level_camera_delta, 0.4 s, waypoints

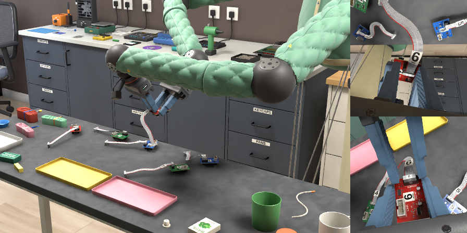R -57 548 1602, -61 67 -42, -57 0 82, 39. L -80 534 1591, 44 85 30, -57 1 82, 25. Camera 1521, 0 34 94, 100 0 0

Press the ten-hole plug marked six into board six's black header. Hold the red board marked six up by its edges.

R515508510500500500491 L499499501501500500500
